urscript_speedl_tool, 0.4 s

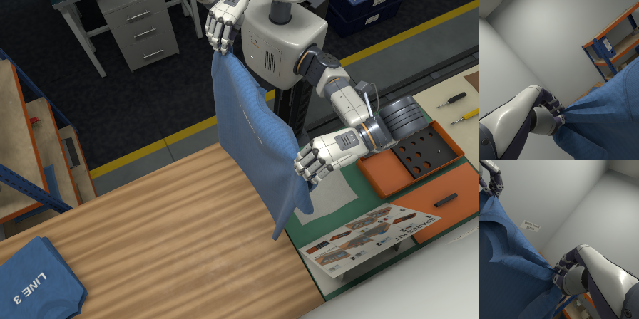R -68 714 663, -25 87 -43, -43 -50 -75, 0, tips 18 45 122, 21 60 126, 4 58 125, -13 52 121, -28 54 109. L 117 714 312, -47 87 -17, 82 50 29, 0, tips 18 -44 123, 22 -61 127, 3 -57 126, -12 -51 122, -28 -53 109. Base. Camera 2201, -4 91 42, 100 4 0

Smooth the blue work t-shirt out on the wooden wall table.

speedl(in_tool([0.009, -0.072, 0.093, 0.00, 0.00, 0.00]), a=5) # right
rq_move(255) # right
set_thumb([0.000, 0.000, 0.000]) # right
set_index([0.000, 0.000, 0.000]) # right
set_middle([0.000, 0.000, 0.000]) # right
set_ring([0.000, 0.000, 0.000]) # right
set_little([0.000, 0.000, 0.000]) # right
speedl(in_tool([0.002, 0.070, 0.093, 0.00, 0.00, 0.00]), a=5) # left
rq_move(255) # left
set_thumb([0.000, 0.000, 0.000]) # left
set_index([0.000, 0.000, 0.000]) # left
set_middle([0.000, 0.000, 0.000]) # left
set_ring([0.000, 0.000, 0.000]) # left
set_little([0.000, 0.000, 0.000]) # left
set_base([0.000, 0.000, 0.000])
